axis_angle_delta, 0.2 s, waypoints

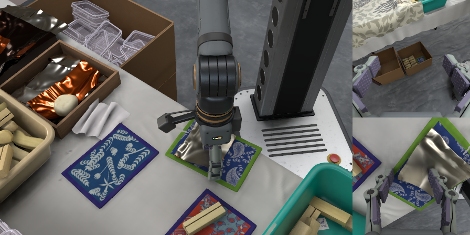R 395 -376 761, 5 0 -100, -100 1 -5, 63. L 478 321 909, 40 -80 -44, -91 -39 -12, 106. Camera 801 -468 1443, -61 4 -79, 10 99 -3

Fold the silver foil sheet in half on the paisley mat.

right position: -0.3 0.0 0.0; rotation: -0.07 -1.00 -0.01 0.4; gripper: 5.7
left position: 0.0 0.0 0.0; rotation: 0.94 0.34 -0.07 0.1
